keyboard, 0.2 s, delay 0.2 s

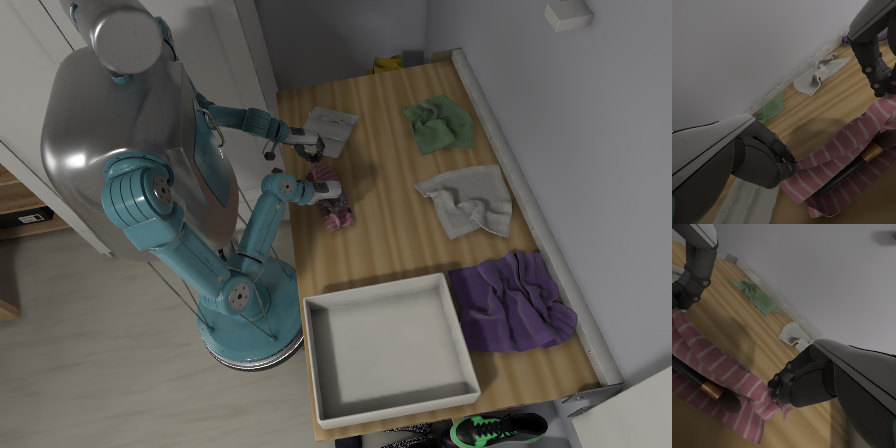R -116 1047 737, 10 99 8, 95 -12 29, 0, tips 15 42 125, 27 48 125, 3 51 126. L -176 1039 906, 13 99 -1, -94 12 -31, 0, tips 15 -44 122, 20 -57 125, 4 -54 124. Base. Camera 1915, -9 84 54, 99 11 0

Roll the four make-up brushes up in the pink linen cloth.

R> d11 r8 w3 i1 l2 L> d12 r7 w4 i1 l1
